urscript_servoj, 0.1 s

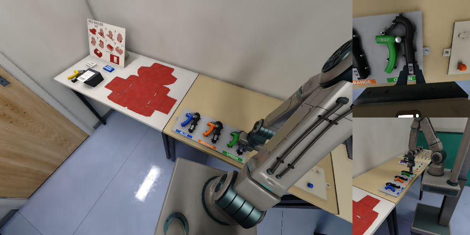R joints 23 28 2 144 -10 8 -1, 340 -107 866, 0 -1 -100, -19 -98 1, 18. Torso joints 564. Base. Camera -9 170 1562, 53 16 -84, 29 -96 0
servoj([0.3948, 0.4947, 0.0367, 2.5096, -0.1668, 0.1384, -0.0109])
rq_move(214)
set_torso([0.564])
set_base([0.000, 0.000, 0.0000])

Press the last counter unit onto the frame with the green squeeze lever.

servoj([0.4250, 0.4372, 0.0560, 2.5126, -0.1517, 0.1933, -0.0128])
rq_move(181)
set_base([0.000, 0.000, 0.0002])
